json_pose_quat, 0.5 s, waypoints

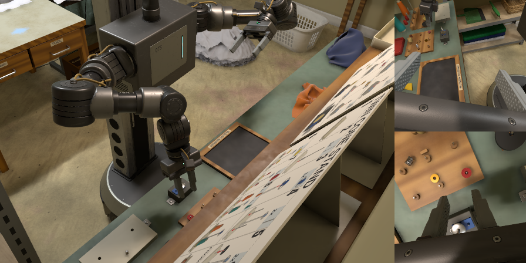R 512 -389 101, 32 -10 -94, -30 -96 0, 33. L 397 89 308, -9 -87 -48, -89 29 -36, 110. Base. Camera 913 -952 980, -41 61 -68, 81 58 4
{"right": {"position": [0.512, -0.389, 0.101], "rotation": [0.026, 0.974, -0.147, 0.169], "gripper": 0.033}, "left": {"position": [0.397, 0.089, 0.308], "rotation": [0.298, 0.428, -0.746, 0.414], "gripper": 0.110}, "base": [0.000, 0.000, 0.000]}

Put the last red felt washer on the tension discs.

{"right": {"position": [0.552, -0.418, 0.061], "rotation": [0.029, 0.974, -0.151, 0.167]}, "left": {"position": [0.397, 0.089, 0.309]}, "base": [0.001, 0.000, -0.001]}
